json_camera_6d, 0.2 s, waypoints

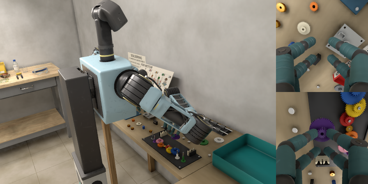R 189 216 1229, 9 93 36, -86 25 -44, 12, tips 19 -14 131, 19 14 131, -19 10 130, -19 -11 130. L 34 107 1482, 8 93 36, 39 -36 85, 20, tips 18 18 131, 19 -18 131, -19 -18 131, -19 18 131. Base. Camera 727, -8 -93 -36
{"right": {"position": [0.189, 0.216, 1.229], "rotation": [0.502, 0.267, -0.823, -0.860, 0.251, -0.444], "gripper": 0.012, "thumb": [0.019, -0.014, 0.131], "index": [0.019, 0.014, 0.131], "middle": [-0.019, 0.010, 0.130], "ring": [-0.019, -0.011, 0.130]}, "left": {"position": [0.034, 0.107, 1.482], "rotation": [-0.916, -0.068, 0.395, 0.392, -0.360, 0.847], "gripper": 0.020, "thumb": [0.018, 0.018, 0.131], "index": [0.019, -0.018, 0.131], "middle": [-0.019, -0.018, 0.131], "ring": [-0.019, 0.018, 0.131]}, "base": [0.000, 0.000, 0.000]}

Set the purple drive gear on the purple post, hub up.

{"right": {"position": [0.075, 0.204, 1.258], "rotation": [0.853, 0.118, -0.508, -0.515, 0.349, -0.783], "gripper": 0.000, "thumb": [0.019, -0.010, 0.130], "index": [0.019, 0.010, 0.130], "middle": [-0.019, 0.010, 0.130], "ring": [-0.019, -0.010, 0.130]}, "left": {"position": [0.033, 0.106, 1.482], "rotation": [-0.916, -0.070, 0.394, 0.392, -0.361, 0.846], "gripper": 0.021, "thumb": [0.018, 0.018, 0.131], "index": [0.019, -0.018, 0.131], "middle": [-0.019, -0.018, 0.131], "ring": [-0.019, 0.018, 0.131]}, "base": [0.000, 0.000, 0.000]}
